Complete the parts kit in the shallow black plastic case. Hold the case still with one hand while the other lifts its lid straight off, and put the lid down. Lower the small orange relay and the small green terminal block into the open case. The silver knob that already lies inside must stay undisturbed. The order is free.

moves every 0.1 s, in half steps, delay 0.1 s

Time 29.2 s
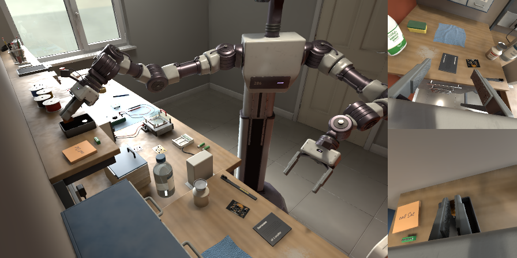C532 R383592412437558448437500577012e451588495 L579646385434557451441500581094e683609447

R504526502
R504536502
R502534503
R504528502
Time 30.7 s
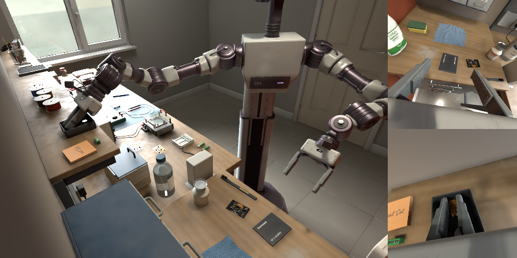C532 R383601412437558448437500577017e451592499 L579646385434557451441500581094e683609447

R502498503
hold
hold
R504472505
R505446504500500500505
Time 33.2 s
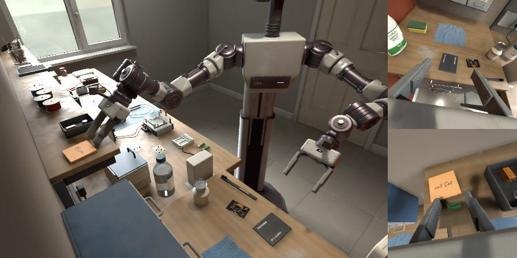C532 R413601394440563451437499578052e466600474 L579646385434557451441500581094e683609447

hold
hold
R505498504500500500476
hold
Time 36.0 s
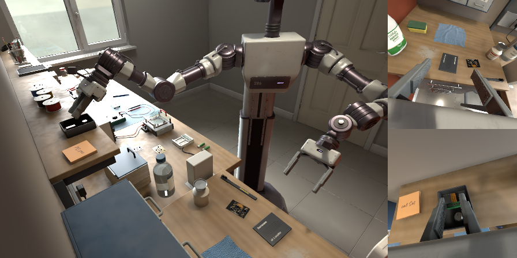C532 R390592417440563451437500577029e459597483 L579646385434557451441500581094e683609447

hold
R504504505
R504518505
R505530504
R505534504
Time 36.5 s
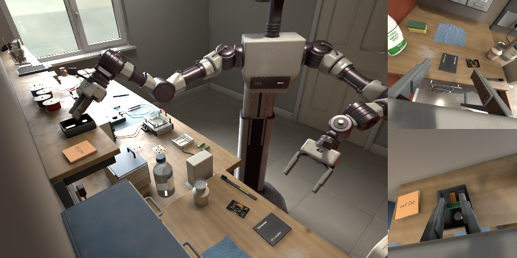C532 R390594417440563451437500578029e459598484 L579646385434557451441500581094e683609447

R502530503
R502522503
R505512504500500500510
R505504504500500500505
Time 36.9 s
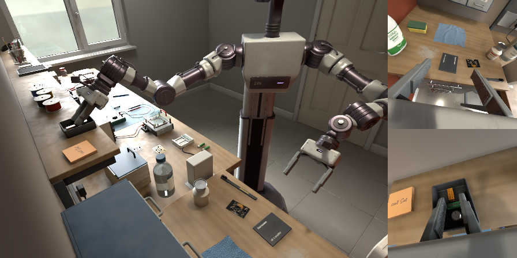C532 R389600417440563451437500578029e459602487 L579646385434557451441500581094e683609447

hold
hold
hold
hold
R505476504
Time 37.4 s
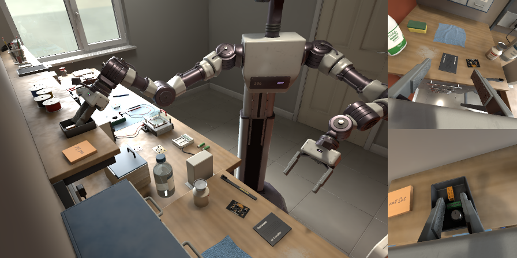C532 R390601417440563451437500578034e459603488 L579646385434557451441500581094e683609447

R505452504500500500503
R509428506500500500503e511458462
R520418513500500500521e523464448
R543424530498498501500e556484418
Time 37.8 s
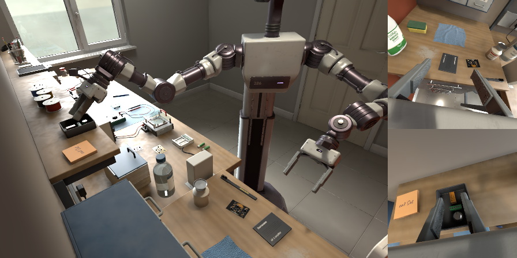C532 R390592418440563451437500578039e459598484 L578645385434557451441500581094e683609447

R564442552498500501531e583502400
R570466560e589512408
R563476558e569514438
R554478552503502500512e539532476
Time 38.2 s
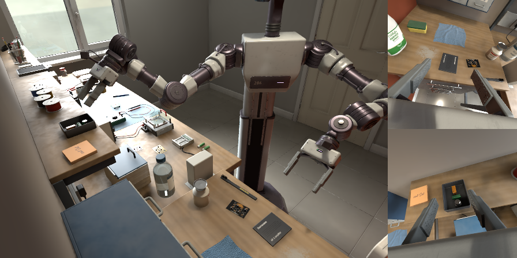C532 R401582426440562450436501577072e473596465 L579646385434557451441500581094e683609447

R544482545e510554510
R532486533e486562535
R518492517500500500500e482542533
hold
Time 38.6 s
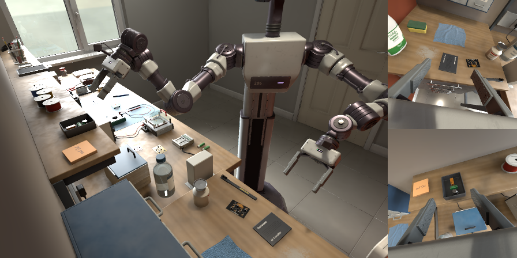C532 R409579433440563451437500577080e478604464 L579646385434557451441500581094e683609447

hold
hold
hold
R504496505
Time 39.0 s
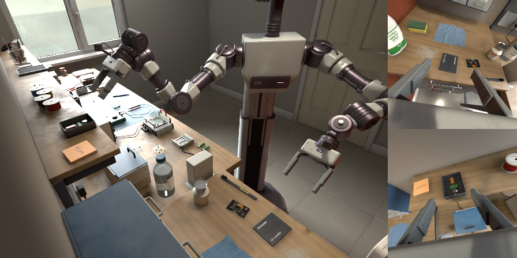C532 R409579433440563451436500577080e477606466 L579646385434557451441500581094e682609447

hold
hold
hold
hold
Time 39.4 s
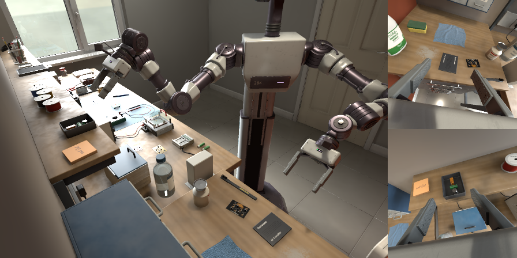C532 R409579433440563451437500577080e477606466 L579646385434557451441500581094e683609447

hold
hold
hold
hold
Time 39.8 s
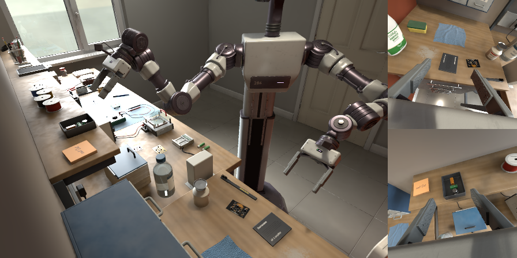C532 R409579433440563451437500577080e477606466 L579646385434557451441500581094e683609447

hold
hold
hold
hold
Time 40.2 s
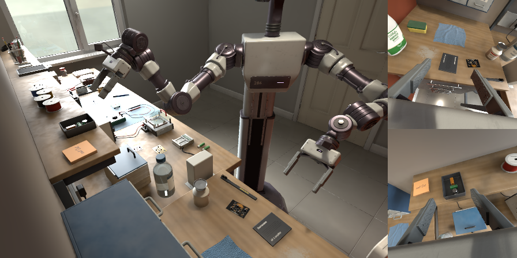C532 R409579433440563451437500577080e477606466 L579646385434557451441500581094e683609447

done
